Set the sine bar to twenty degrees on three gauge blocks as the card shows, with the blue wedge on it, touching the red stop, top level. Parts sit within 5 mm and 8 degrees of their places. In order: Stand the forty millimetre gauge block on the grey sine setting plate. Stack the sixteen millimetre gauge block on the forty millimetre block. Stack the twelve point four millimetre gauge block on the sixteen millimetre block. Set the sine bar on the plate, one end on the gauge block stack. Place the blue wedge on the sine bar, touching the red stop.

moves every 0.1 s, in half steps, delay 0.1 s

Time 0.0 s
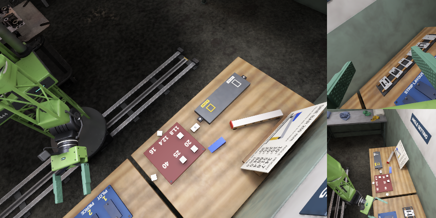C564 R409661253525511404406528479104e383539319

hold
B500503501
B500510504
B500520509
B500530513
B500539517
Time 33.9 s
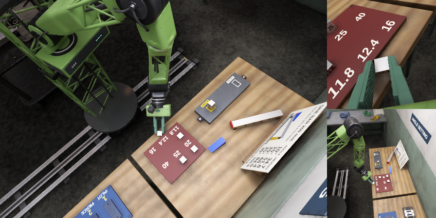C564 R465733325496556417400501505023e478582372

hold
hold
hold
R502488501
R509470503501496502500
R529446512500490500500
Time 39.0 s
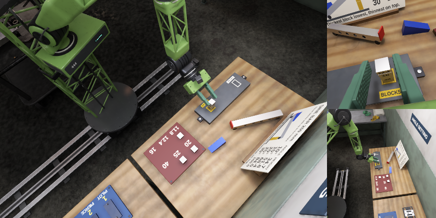C564 R529711355556555438427497431038e477562399

R514480492496496528500
R523484485497494532500
R527490486500490534506
R532496482506488534500
R535500483510486533500
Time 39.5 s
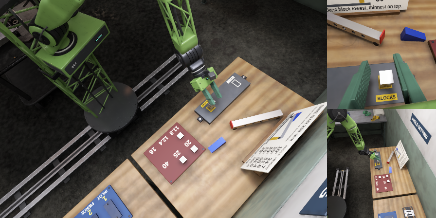C564 R535708351543569442436477426044e472555400

R537504483514482527500
R538506482518478524500
R540506481518474519500
R543506485519472513500
R543508485519470509500
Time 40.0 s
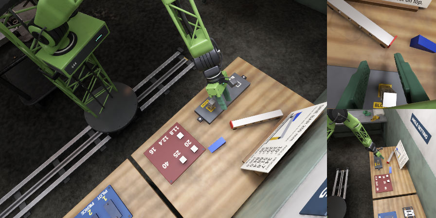C564 R546709347538584461458478412044e469555392

R542508485520470504500
R536506489515476500500
R527504492510482497500
R519504494508484498500
R520504492510486497500
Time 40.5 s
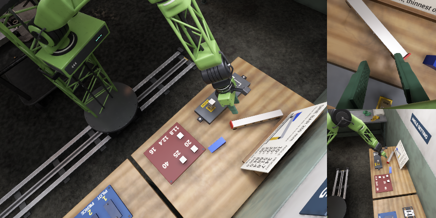C564 R554711345543588480478489403044e469559383

R529508491510480493500
R541508490511474488500
R548510486511468482500
R549512483511468480500
R548512487508472479500
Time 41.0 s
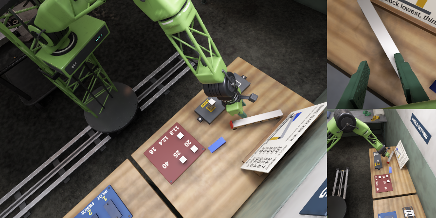C564 R564714342554584500500500400044e470567373

R548516487505474475500
R544522487503476474500
R542526487501478477500
R531526493501486483500
R523524499502492491500
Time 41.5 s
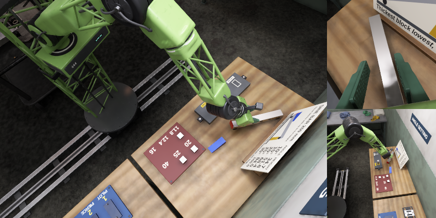C564 R575719339568572514520500402044e473580364

R511514503501496496500
hold
hold
hold
R504512501
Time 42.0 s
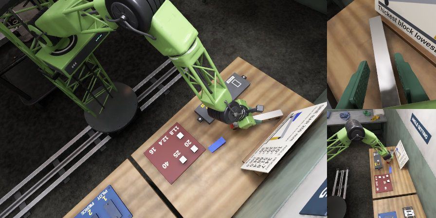C564 R577721339569571516522500402044e474583363

R509526502
R516540504
R518542505
R514536504
R509522502
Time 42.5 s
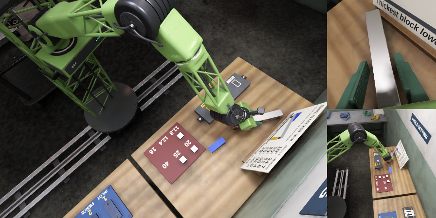C564 R580730340569571516522500402044e478591363

R504508499
R500504500
hold
R500500500500500500474
hold
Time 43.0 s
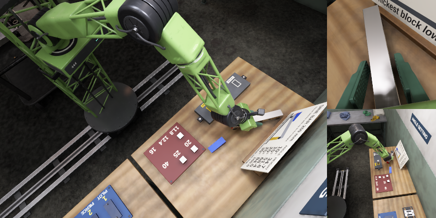C564 R581731340569571516522500402043e479592363

R500500500
hold
hold
hold
hold
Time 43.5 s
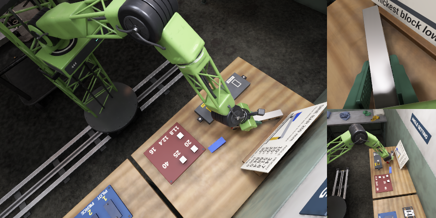C564 R581731340569571515522500402030e479592363

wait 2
R496484499501502502500
R488470495501508504500
R473452487500516508500
R459442481502524512500
R449442478503530516500
R447450476503534516500
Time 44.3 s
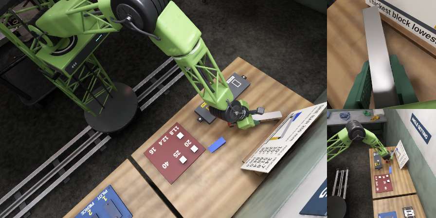C564 R574724337565576507507502400030e474580366

R445458477500534515500
R446466479500534515500
R447468478500534515500
R447470478500534513500
R447468476497536511500
